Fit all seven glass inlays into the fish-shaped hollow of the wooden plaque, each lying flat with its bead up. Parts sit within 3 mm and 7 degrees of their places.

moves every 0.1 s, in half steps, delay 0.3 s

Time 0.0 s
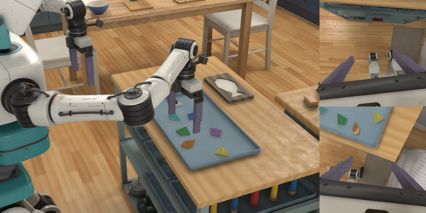C531 R520704561500600500556500417128e485648495 L426694626500600500556500417128e375637680

hold
B502500503
B506500510
B513500520
B520501530
R500502504 B526501540
B531501549
L499500502 B536502557
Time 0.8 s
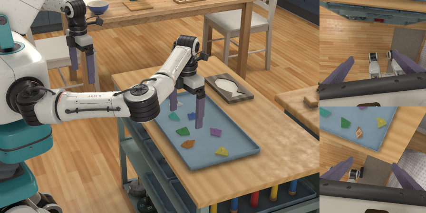C531 R523704569500600500559500419128e489648500 L426694631500600500559500419128e373637681

B540502563
R501500503 B544503569
B547503574
R499500502 B549504577
R499500502 B550504579
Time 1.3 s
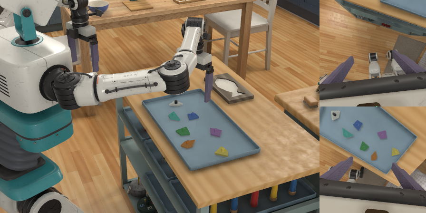C531 R531704614500600500574500433128e511648536 L424694654500600500575500433128e362637692

L497500500 B550504580
B550503580
B549503577
B547503574
B544503569
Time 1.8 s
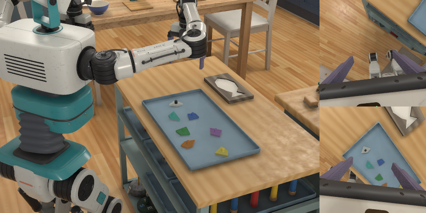C531 R526704678500600500591500458128e530648598 L412694685500600500591500458128e342637702

B540503564
B536502557
B531502549
L502500499 B526501541
R501498497 B520500532
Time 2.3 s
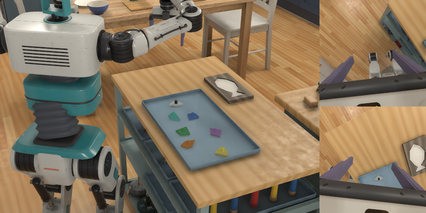C531 R506704732500600500599500484128e531648657 L395694708500600500599500484128e322637707

B514500522
R503500497 B507500511
R503500497 L502500499 B502500502
B500500495
B500500489
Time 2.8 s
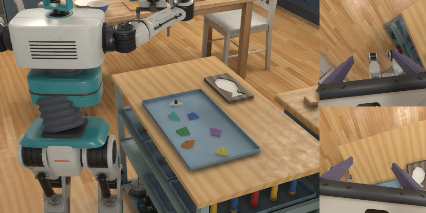C531 R492704755500600500600500496128e525648688 L384694718500600500600500496128e311637707

B500500484
B500500479
B500500474
B500500469
R502500499 B500500464
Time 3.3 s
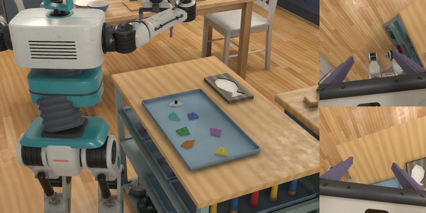C531 R497704752500600500600500492128e527648685 L388694719500600500600500493128e313637710

B500500459
L502498499 B500500455
B500500450
B500500446
B500500442
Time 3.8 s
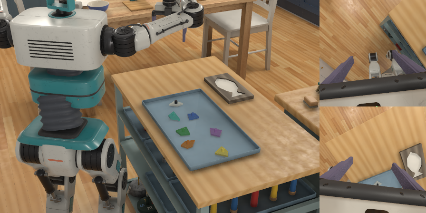C531 R515704736500600500597500477128e535648665 L402694720500600500597500478128e328637724

B500500438
R502500499 B500500434
B500500430
B500500427
B500500425
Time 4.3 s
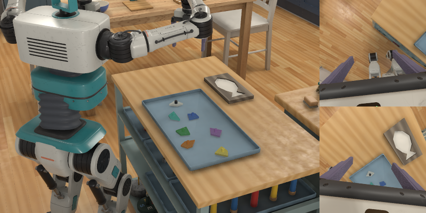C531 R535704712500600500591500458128e539648642 L421694719500600500591500459128e346636736

R499500499 B500500423
B500500421
B500500419
B500500417
B501500415
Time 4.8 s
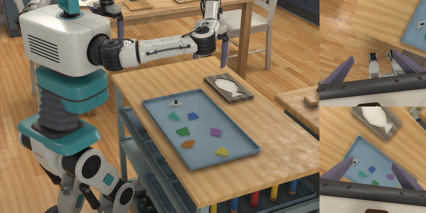C531 R554704673500600500576500435128e538648604 L446694712500600500576500435128e378636749

L501500498 B501500414
B500500414
L500500500 B499500415
B500500415
B500500415
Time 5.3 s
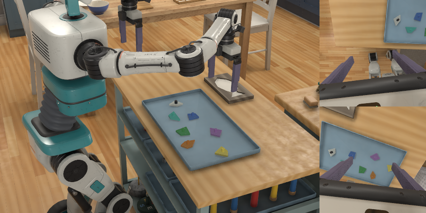C531 R561704619500600500548500412128e520648556 L473694693500600500548500412128e426636750

B500500415
B500500416
B500500418
B500500420
B500500422
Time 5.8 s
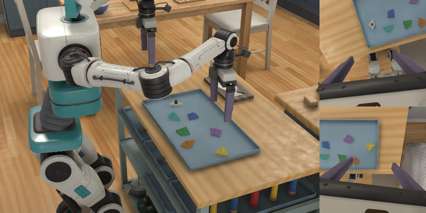C531 R551704575500600500521500402128e498648530 L489694671500600500521500402128e457637741

B500500425
B500500427
B500500430
B500500433
B500500437
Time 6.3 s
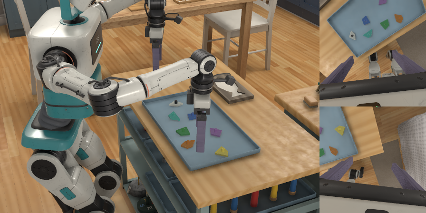C531 R530704534500600500491500400128e464648507 L498694644500600500491500400128e489637721

B500500441
R501500502 B500500445
B500500449
B500500454
B500500458
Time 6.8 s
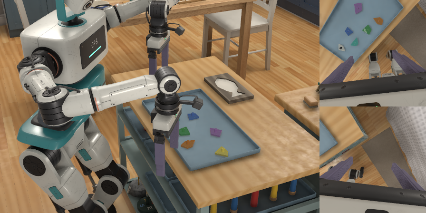C531 R503704507500600500467500406128e433648496 L500694622500600500467500405128e510637698

B500500463
L501500502 B500500468
B500500473
R503500500 B500500478
B500500483
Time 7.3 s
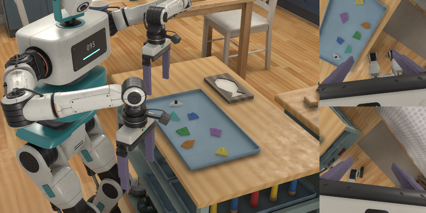C531 R481704493500600500451500413128e407648494 L497694606500600500452500413128e521637676

R501500501 B500500489
L499500501 B500500494
hold
hold
hold
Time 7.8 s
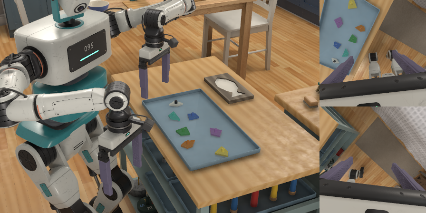C531 R474704489500600500447500415128e400648494 L496694601500600500447500415128e524637670

E508501
E530502
E563504
E596506
E620508
E629508
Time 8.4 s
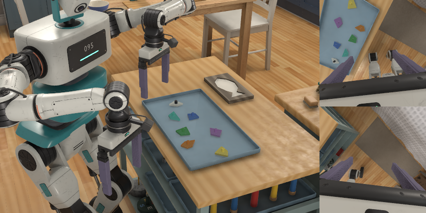C531 R474704489500600500447500416128e400648494 L496694601500600500447500415128e524637670

E622508
E601506
E567504
hold
hold
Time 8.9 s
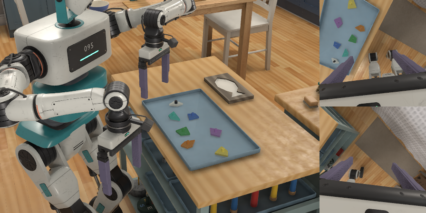C531 R474704489500600500446500416128e400648494 L496694601500600500447500415128e524637670

hold
hold
hold
hold
L516516509500488500460
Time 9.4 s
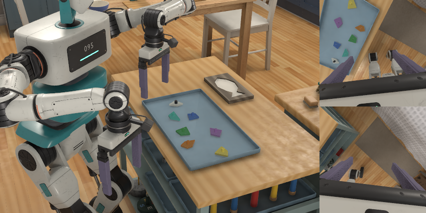C531 R474704489500600500446500416128e400648494 L496694601500600500447500415128e524637670

L533532517500472500460
L549546524500454500460
L559552526500442500500
L559554530500434500460
L555552532500432498460
L545552534500432498460e496516544
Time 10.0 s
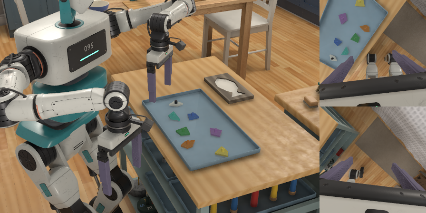C531 R474704489500600500446500416128e400648494 L502700604500600500465500407127e525640675

L537550539500430500460
L526546545500430500478
L518546549500432500500
L510544554500432498500
L502540556500432498500
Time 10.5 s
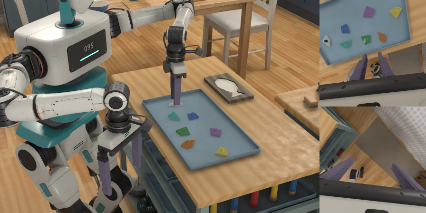C531 R474704489500600500446500416128e400648494 L516715613500600500528500404026e524647688

L496538560500430500500
L492538562500430500500
L490540564500432500500
L487542568502432500500e466514563
L487544570502434500500e462514561
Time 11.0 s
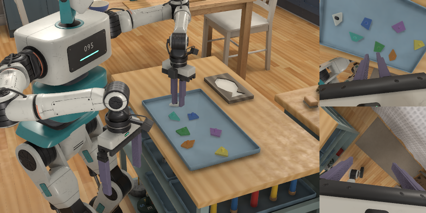C531 R474704489500600500446500416128e400648494 L518726628500600500581500441024e520653703

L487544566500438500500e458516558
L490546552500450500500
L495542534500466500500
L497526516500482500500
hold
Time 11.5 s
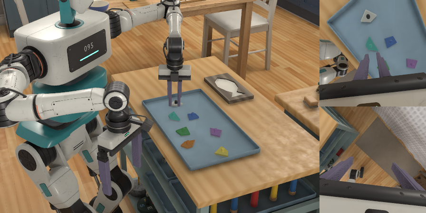C531 R474704489500600500446500416128e400648494 L515738646500600500600500500024e510658720

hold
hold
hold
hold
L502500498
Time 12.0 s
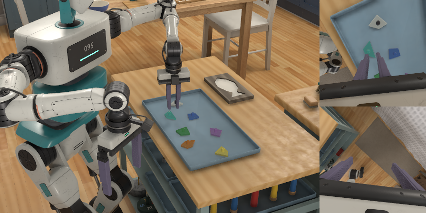C531 R474704489500600500446500416128e400648494 L514744651500600500599500517024e507659724

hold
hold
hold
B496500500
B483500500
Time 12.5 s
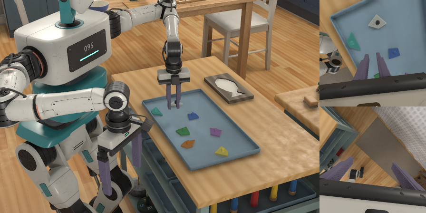C531 R474704489500600500446500416128e400648494 L514744650500600500599500516024e507659723

B469500500
L496498502500500500500 B463500500
B469500500
B483500500
hold
hold
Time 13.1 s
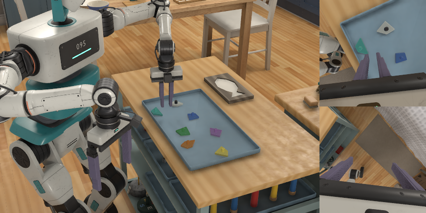C531 R463704496500600500447500416128e388648502 L503744657500600500599500516024e495659731

hold
hold
hold
hold
L492500502500486500500
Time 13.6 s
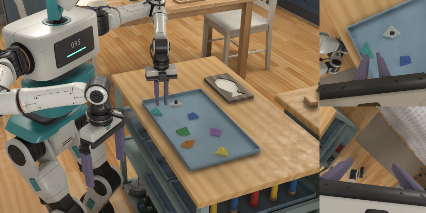C531 R461704497500600500446500416128e387648502 L501744658500600500599500516024e495659731

L482500503500472500500
L480500503500466500500
L482500503500466500500
L482500503500468500500
L482498503500470500500
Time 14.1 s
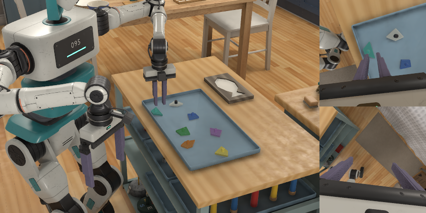C531 R461704497500600500446500416128e387648502 L499744659500600500596500529024e494660732

L490498502500480500500
L496500500
hold
L500500500
L500504500
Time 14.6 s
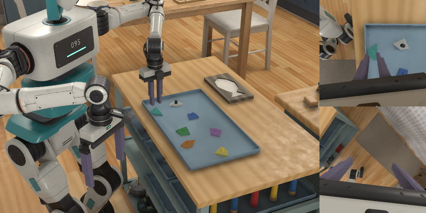C531 R461704497500600500446500416128e387648502 L495744660500600500586500552024e493660733

L500520502
L500538502
L500544502
L500538500
L500522500
hold
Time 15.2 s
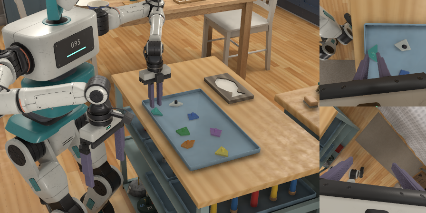C531 R461704497500600500446500416128e387648502 L495748660500600500586500552024e494661732

hold
hold
L500500500500500500476
hold
hold
hold
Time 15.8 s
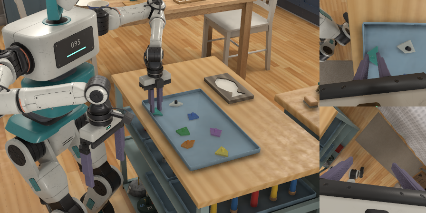C531 R461704497500600500446500416128e387648502 L495753660500600500586500552024e494662731

hold
hold
L500486500
L500464500
L500444500
L500432500
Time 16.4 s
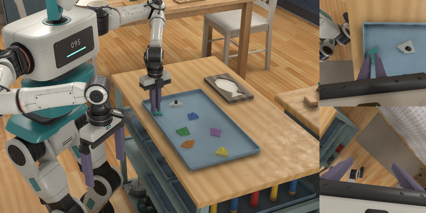C531 R461704497500600500446500416128e387648502 L495753660500600500586500552012e495662731

L500444500
L500474500
hold
hold
hold
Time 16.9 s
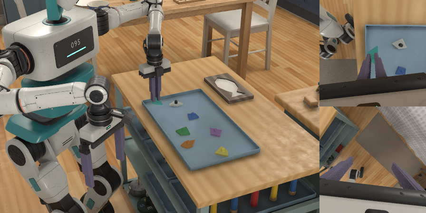C531 R461704497500600500446500416128e387648502 L495739660500600500586500552012e492660734

B505500500
B516500500
B529500500
B533500500
B525500500
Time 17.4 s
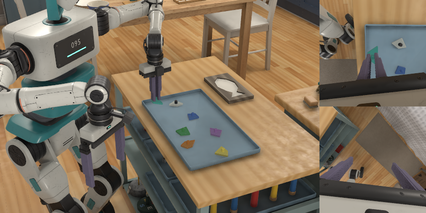C531 R462704496500600500447500416128e388648502 L496739659500600500586500552012e493660734

hold
hold
hold
hold
hold
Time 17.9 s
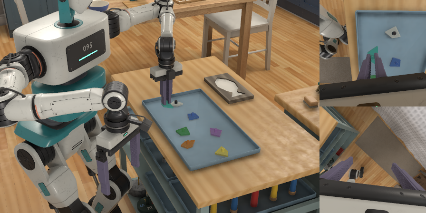C531 R472704490500600500446500416128e398648495 L506739653499600500586500552012e503660727

hold
L522500511500508500500
L545500524500516500500
L569500535500528500500
L586500543500540500500
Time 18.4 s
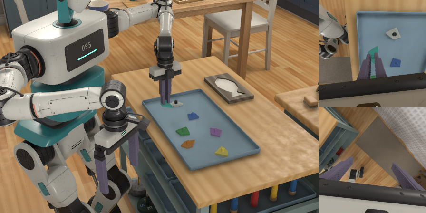C531 R472704490500600500446500416128e398648496 L506739653500600500586500551012e503660727

L598500550500548500500
L602500554500556498500
L604500554500562498500
L604500554500564498500
L604500552502566498500
